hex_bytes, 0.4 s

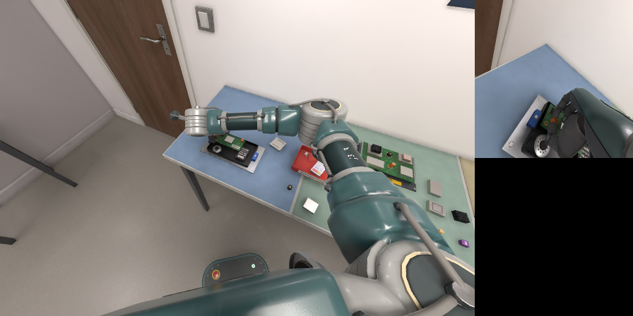R -82 539 457, 1 100 4, 39 -4 92, 2, tips 18 34 106, 18 57 108, 7 45 63, -10 43 56, -22 42 50. Base. Head -11 57. Camera 586, 0 84 55, 100 0 0

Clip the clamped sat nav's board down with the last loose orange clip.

6A37835538308095F2E5A7FE7BA8017FE85380B80080080E800800800800800800800800800800800
